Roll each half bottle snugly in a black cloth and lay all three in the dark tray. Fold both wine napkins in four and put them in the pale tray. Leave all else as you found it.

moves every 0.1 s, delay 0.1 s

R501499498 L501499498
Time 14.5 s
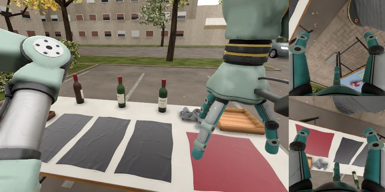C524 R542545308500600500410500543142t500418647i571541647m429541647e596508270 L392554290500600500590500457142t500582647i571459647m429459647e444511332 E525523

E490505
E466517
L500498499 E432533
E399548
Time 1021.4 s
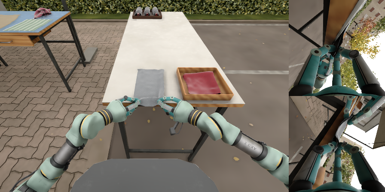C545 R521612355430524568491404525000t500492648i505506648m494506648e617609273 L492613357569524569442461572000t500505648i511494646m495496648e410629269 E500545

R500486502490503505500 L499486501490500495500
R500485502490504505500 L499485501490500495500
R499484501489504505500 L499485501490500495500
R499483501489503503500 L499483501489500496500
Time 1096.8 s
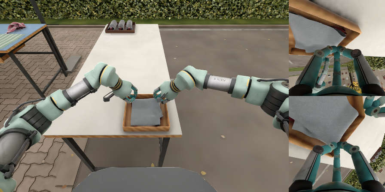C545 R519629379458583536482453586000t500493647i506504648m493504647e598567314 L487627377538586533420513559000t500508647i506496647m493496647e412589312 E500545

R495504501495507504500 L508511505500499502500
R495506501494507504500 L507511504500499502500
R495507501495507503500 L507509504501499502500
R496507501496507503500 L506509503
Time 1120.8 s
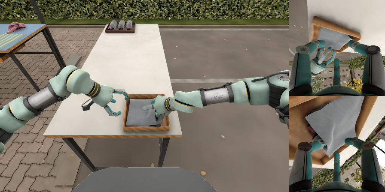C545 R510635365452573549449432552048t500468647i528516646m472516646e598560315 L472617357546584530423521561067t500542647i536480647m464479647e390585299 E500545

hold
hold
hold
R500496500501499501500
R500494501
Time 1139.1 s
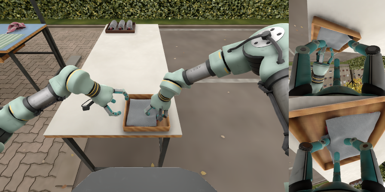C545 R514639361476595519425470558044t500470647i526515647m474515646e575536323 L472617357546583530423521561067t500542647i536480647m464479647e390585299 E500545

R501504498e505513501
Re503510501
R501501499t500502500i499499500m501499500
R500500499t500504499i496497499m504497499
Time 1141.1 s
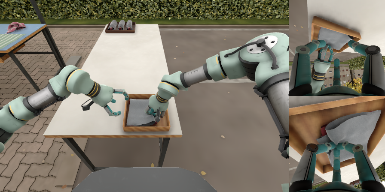C545 R512641362476595519425469559003t500488643i506503642m492504642e574540324 L472617357546583530423521561067t500542647i536480647m464479647e390585299 E500545

Rt500497502i504502503m497503503
Ri504502503m497502503
Rt500494502i509505503m492504503
hold
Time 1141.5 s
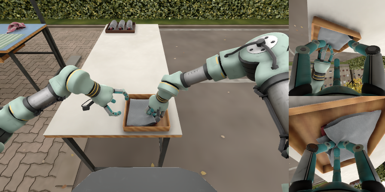C545 R512641362476595519425469559012t500484645i511506645m488507645e574540324 L472617357546583530423521561067t500542647i536480647m464479647e390585299 E500545

hold
Ri503502501
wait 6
Rt500503500i497499500m502499500
R501500498t500502499i496498498m503499499
R502500498t500506498i491495496m508496497
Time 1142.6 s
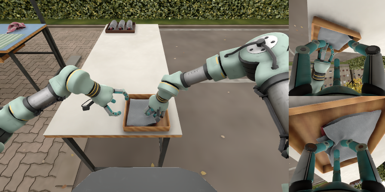C545 R512641362476595519425469559021t500481646i516509647m483509646e574540324 L472617357546583530423521561067t500542647i536480647m464479647e390585299 E500545

Rt500504500i496498500m503498500
R502500498m502499501
Rt500502501i500500502m501500502
R502500498t500503501i498498501m503499501
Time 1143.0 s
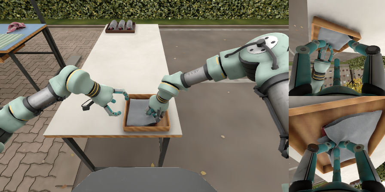C545 R512641362476595519425469559012t500486646i512507646m487507646e575541323 L472617357546583530423521561067t500542647i536480647m464479647e390585299 E500545

R502499498t500504500i497498500m504498500
Rt500504500i496498500m504497500
Rt500505500i496498500m504497500
Rt500504500i496498500m504497500
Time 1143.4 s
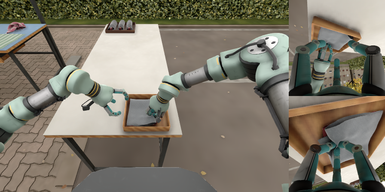C545 R513641362476595519425469559004t500490646i509505647m491505647e575541323 L472617357546583530423521561067t500542647i536480647m464479647e390585299 E500545

Rt500505500i495497500m505497500
Rt500506499i494496499m506496499
Ri493496499m507496499
Rt500505498i495496497m506496497
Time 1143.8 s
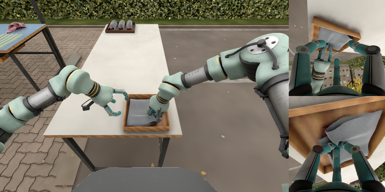C545 R513641362476595519425469559002t500491649i508505649m492505649e575541323 L472617357546583530423521561067t500542647i536480647m464479647e390585299 E500545

Rt500511495i488492493m512493493
Rt500516492i482489488m519489488
Rt500519490i479487485m522487485
hold
hold
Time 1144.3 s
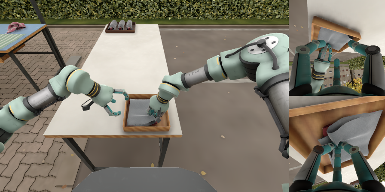C545 R513641362476595519425469559000t500492648i507505649m496506648e575541323 L472617357546583530423521561067t500542647i536480647m464479647e390585299 E500545

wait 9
R501495500
R503492502
R504489505
R504489507
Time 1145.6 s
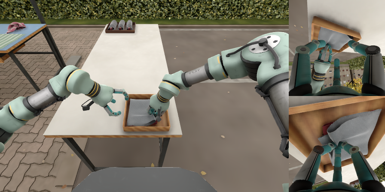C545 R513640363476595519425469559000t500492648i507505649m496506648e576540323 L472617357546583530423521561067t500542647i536480647m464479647e390585299 E500545

R504490508e497495500
R504491507e493491500
R503493504e493492500
hold
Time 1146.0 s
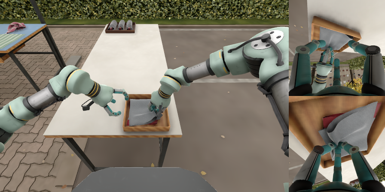C545 R514637366476595519425469559000t500492648i507505649m496506648e574536323 L472617357546584530423521561067t500542647i536480647m464479647e390585299 E500545

hold
R501499499
hold
hold
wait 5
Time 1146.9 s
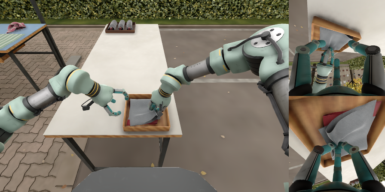C545 R515636366476595519425469559000t500492648i507505649m496506648e574536323 L472617357546583530423521561067t500542647i536480647m464479647e390585299 E500545

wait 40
R499497501500503500500
R498496504500505500500e500507501
R497495506500506500500e499509502
R497496506500505500500e499510502
R497495507500505500500e497508502
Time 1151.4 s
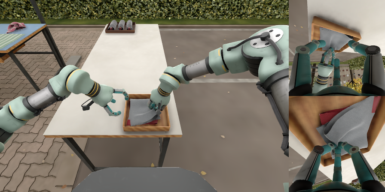C545 R514636368477595520429469563000t500492648i507505649m496506648e574537323 L472617357546583530423521561067t500542647i536480647m464479647e390585299 E500545

R496495507500505500500e496508502
R496495506500506500500e496508502
R496495506501506500500e496508502
R497496506501506500500
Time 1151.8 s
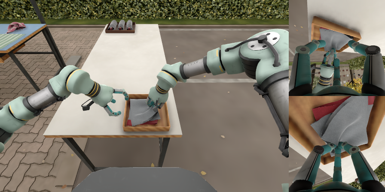C545 R512634371479595522433470568000t500492648i507505649m496506648e573539324 L472617357546583530423521561067t500542647i536480647m464479647e390585299 E500545

R497495506501505500500
R497495506500505500500
R497495506500505500500
R498496504
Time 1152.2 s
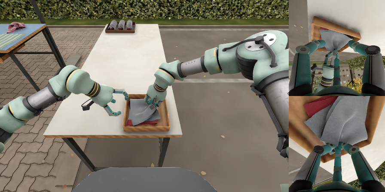C545 R511633374480595523438469572000t500492648i507505649m496506648e571539324 L472617357546583530423521561067t500542647i536480647m464479647e390585299 E500545

hold
hold
hold
R501499498
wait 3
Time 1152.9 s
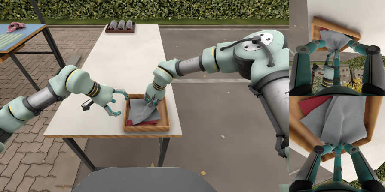C545 R510632375481595524439469573000t500492648i507505649m496506648e570539324 L472617357546583530423521561067t500542647i536480647m464479647e390585299 E500545

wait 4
R499498502500502501500
R498498505500504501500
R496497506500505501500
R496497507500504500500
R496496507500504500500
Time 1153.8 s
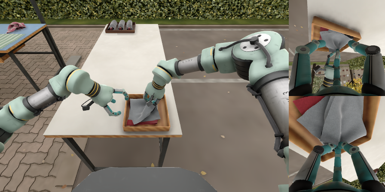C545 R509632377481595525443469576000t500492648i507505649m496506648e568540325 L472617357546583530423521561067t500542647i536480647m464479647e390585299 E500545

R497497507501505500500
R497497506501505500500
R497497506500505500500
R497496507500504500500
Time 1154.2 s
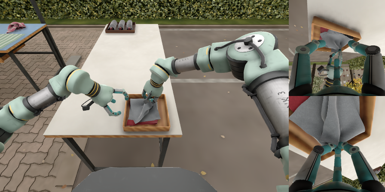C545 R508632380483595526447469579000t500492648i507505649m496506648e565540325 L472617357546583530423521561067t500542647i536480647m464479647e390585299 E500545

R496496507500504500500
R496496507501504500500
R496497506500505500500
hold
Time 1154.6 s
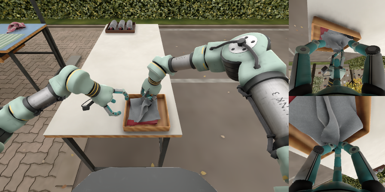C545 R506631383484595527451469582000t500492648i507505649m496506648e562541325 L472617357546583530423521561067t500542647i536480647m464479647e390585299 E500545

R500498501
hold
hold
hold
hold
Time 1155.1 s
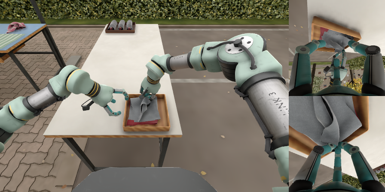C545 R506631384485595527453469583000t500492648i507505649m496506648e562541325 L472617357546583530423521561067t500542647i536480647m464479647e390585299 E500545

hold
R500498500
R499498502
R497498504501501500500
R497498504501502500500
R498498503
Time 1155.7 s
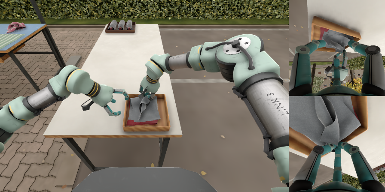C545 R505630385485595527454469583000t500492648i507505649m496506648e560542326 L472617357546583530423521561067t500542647i536480647m464479647e390585299 E500545

R500498502
R502498499
R505499496500499500500
R508499493500498500500
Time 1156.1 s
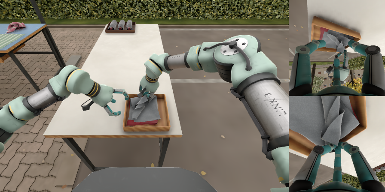C545 R505630386485595528454469583000t500492648i507505649m496506648e560542326 L472617357546583530423521561067t500542647i536480647m464479647e390585299 E500545

R510499492500497501500
R510500490500497501500
R510500490500497500500
R510500490
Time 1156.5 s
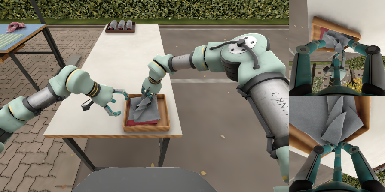C545 R508631383484595527452469582000t500492648i507505649m496506648e564541325 L472617357546583530423521561067t500542647i536480647m464479647e390585299 E500545

R509500490500497500500
R509501490500497500500
R508501491500497500500
R508501491500497500500
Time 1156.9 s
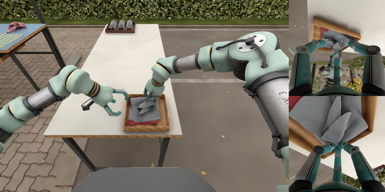C545 R511631380483595526449469580000t500492648i507505649m496506648e568540325 L472617357546583530423521561067t500542647i536480647m464479647e390585299 E500545

R508501491500497500500
R508502491500497500500
R507502491500497500500
R506502491500497500500
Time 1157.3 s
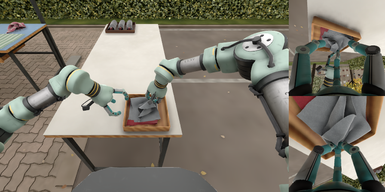C545 R513632377482595526446469578000t500492648i507505649m496506648e571540324 L472617357546583530423521561067t500542647i536480647m464479647e390585299 E500545

R506502491500497500500
R506502491500497500500
R505502492
R504501494500498500500
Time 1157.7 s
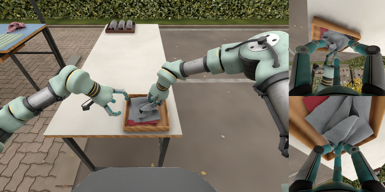C545 R515634375481595525443469576000t500492648i507505649m496506648e574539323 L472617357546583530423521561067t500542647i536480647m464479647e390585299 E500545

R503500495
hold
R501499498
hold
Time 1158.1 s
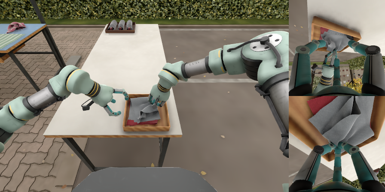C545 R516634374481595525442469575000t500492648i507505649m496506648e575539323 L472617357546583530423521561067t500542647i536480647m464479647e390585299 E500545

hold
hold
R501499498500499501500 L502499499500501501500t500495500i496502500m503502500
R502499497 L503499499500503503500t500487500i489506500m510506500
R502500496501498501500 L505499498500506505500m510506500
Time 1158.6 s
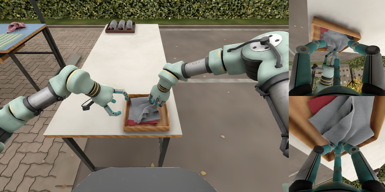C545 R516634374480595524442469575000t500492648i507505649m496506648e575540323 L473617357546584529424520562058t500537647i533481647m467481647e391585300 E500545

R502500496501497501500 L507499498499507506500t500498500i496502500m504502500
R503501496502496501500 L509500498499509508500t500495498i494503498m506503498
R504501495502496501500 L510501498499511509500t500497500i497502500m503502500
R504501495502496501500 L511502498499512510500t500496499i496502499m503502499
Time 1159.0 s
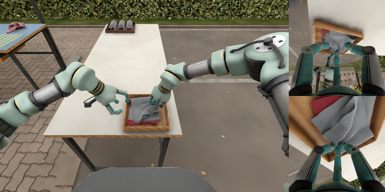C545 R516635373478594525439466572000t500492648i507505649m496506648e577540323 L475618356541588524429514570041t500528646i524486646m475485646e394581304 E500545

R504501494501496501500 L511503497498513511500t500495499i494504498m506503499
R503501495501496501500 L512503497498513511500t500499500i500500501m501500500
R503501495501495502500 L512503498499513511500t500498500i498501500m502501500
R503500495502495502500 L513504498499512510500t500502501i502498501m498499501
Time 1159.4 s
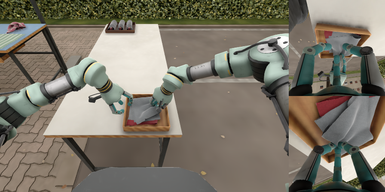C545 R517636371475594525436465568000t500492648i507505649m496506648e580541322 L479620355532594516440506580035t500526646i522487646m478487646e401576311 E500545

R504500495502496502500 L513504498499512510500
R503500495502496501500 L513504497499512510500
R503501496501496501500 L512504497499512511500
R503501496501496501500 L513505498499512511500
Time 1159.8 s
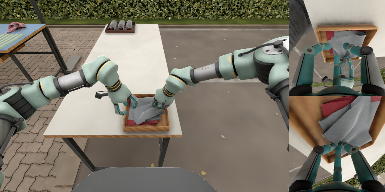C545 R518636370472593526433462563000t500492648i507505649m496506648e583541321 L483622355521597511453501588038t500527646i523486646m477486646e408572316 E500545

R502500496501497501500 L514506498499512511500i501500500
R502500496501497501500 L514508498498513510500
R502500495501497501500 L514508497499513510500
R502501496501497501500 L514509497499512510500
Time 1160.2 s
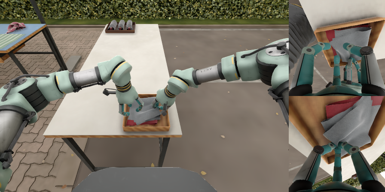C545 R519637369470592526431460560000t500492648i507505649m496506648e585542321 L488625354509599506468497595038t500527647i524486646m477486646e418568321 E500545

R502500496501497501500 L514508497499512510500
R502500497 L513508497499511509500
R501500497501498500500 L511507498499509508500
R500500497500498500500 L508506498499507506500
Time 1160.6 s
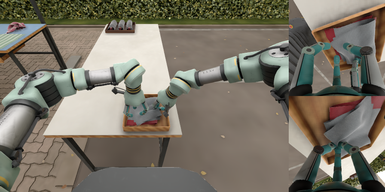C545 R519637368468591526429459558000t500492648i507505649m496506648e586543320 L492628354498600504482496598038t500527647i524486646m477486646e428565324 E500545

R500499497 L506504498500505505500
hold
hold
hold
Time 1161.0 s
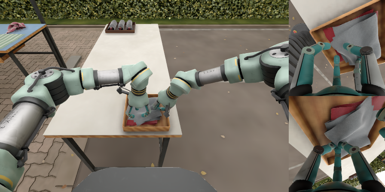C545 R520637368468591525428459557000t500492648i507505649m496506648e586543320 L493630353494600504487495599038t500527647i524486646m477486646e432564325 E500545

R499499498501500500500
hold
R500499498
L499499499
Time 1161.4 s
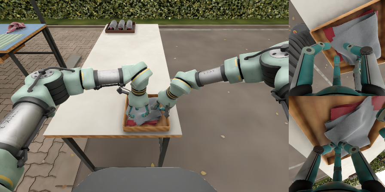C545 R520637368468591526428459556000t500492648i507505649m496506648e586543320 L494630353494600504486495599038t500527647i524486646m477486646e432564325 E500545

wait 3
R499498499
R498497500500501501500
R497496500
R496496501501502501500
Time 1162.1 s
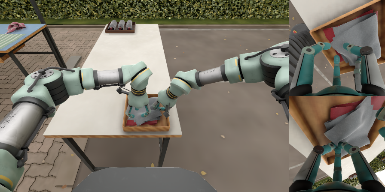C545 R519637368467591526429458557000t500492648i507505649m496506648e587543320 L493630353494600504486495599038t500527647i524486646m477486646e432564325 E500545

R495495502502502501500
R493494502502502502500
R493493502502502502500
R493493503502503502500
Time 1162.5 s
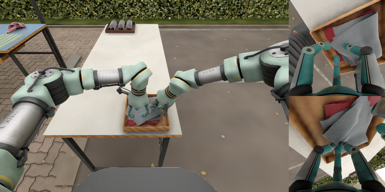C545 R517635370466590528431456558000t500492648i507505649m496506648e586543320 L493630353494600504486495599038t500527647i524486646m477486646e432564325 E500545

R494493503502503502500
R494494503502503502500
R495495502501502502500
R495495501501502502500
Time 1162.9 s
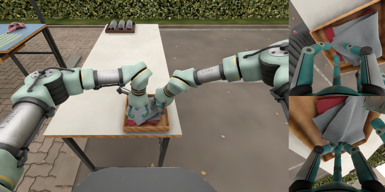C545 R515633371465588531435453559000t500492648i507505649m496506648e585542320 L493630353494600504486495599038t500527647i524486646m477486646e432564325 E500545

R496496501501502501500
R497496500
hold
hold
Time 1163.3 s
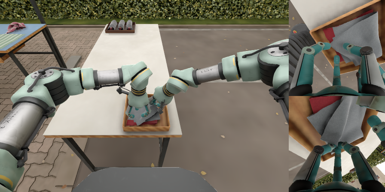C545 R514633372465588533436452560000t500492648i507505649m496506648e585542321 L493630353494600504486495599038t500527647i524486646m477486646e432564325 E500545

hold
L501499498500501500500
R501498499501500501500 L501500498501502500500
R502497500501499501500 L503502497502503500500
R503497500501499501500 L503503497503503500500
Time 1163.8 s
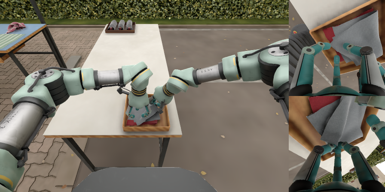C545 R515632372464587533436451560000t500492648i507505649m496506648e586542320 L494630353494600505488494599038t500527647i524486646m477486646e432565325 E500545

R503496500501498501500 L505503497504504501500
R503495500501498501500 L506504497504505501500
R504495500501498501500 L506505496504506501500
R504495500502498501500 L506505497504506501500
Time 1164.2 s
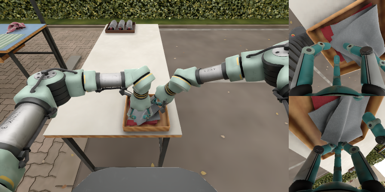C545 R516631373462586533435450558000t500492648i507505649m496506648e587542320 L496632353494599510495489599038t500527647i524486646m477486646e433565325 E500545

R504495501502498501500 L506505496505506501500
R504495501502498502500 L506505496505506500500
R503495500 L505505496504505500500
R503496499501498501500 L504504497503504500500
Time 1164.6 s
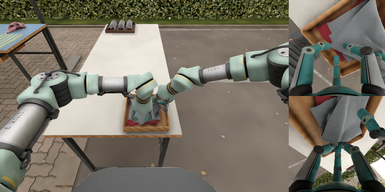C545 R517630374460585534435447555000t500492648i507505649m496506648e590542319 L498635352494598516502484599038t500527647i524486646m477486646e434567325 E500545

R502497499 L504502498503504501500
L502501498
R500498499
hold
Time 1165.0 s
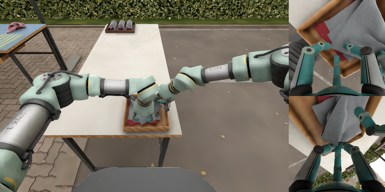C545 R518629374459585534435447554000t500492648i507505649m496506648e591542318 L499636352494598519505481598038t500527647i524486646m477486646e435567325 E500545

hold
hold
hold
L500499499
R498499498
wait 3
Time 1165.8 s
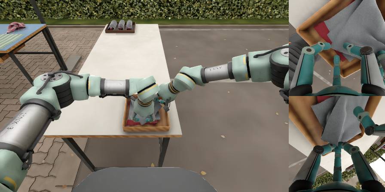C545 R518629374459585534435447554000t500492648i507505649m496506648e590542318 L499636352494598519505481598038t500527647i524486646m477486646e435567325 E500545

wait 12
L499500499500499499500
L500501498500497498500
L500502498500496498500
L501502498499494498500
L501503499499494497500
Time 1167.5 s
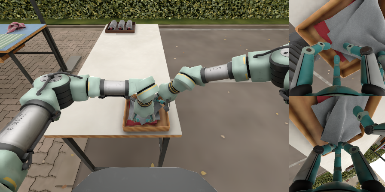C545 R518629374459585534435447554000t500492648i507505649m496506648e590542318 L500637351495598519502481598038t500527647i524486646m477486646e435568325 E500545

L501504499499493497500
L501504499499493497500
L501503498499493497500
L502503498499494497500
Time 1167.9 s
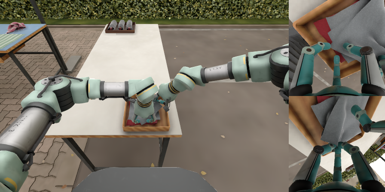C545 R518629374459585534435447554000t500492648i507505649m496506648e590542318 L500638351497599517492483598038t500527647i524486646m477486646e435571324 E500545

L502504499499495498500
L502505500
L502505500
R500498498 L502505500
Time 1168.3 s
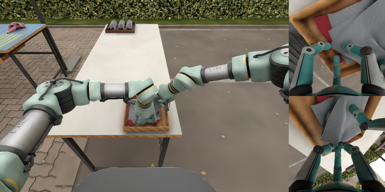C545 R518629374459585534435447554000t500492648i507505649m496506648e590542318 L501640351498599515486485598038t500527647i524486646m477486646e435573324 E500545

L502505501
L501504501
L500502502
R499499498 L498500502
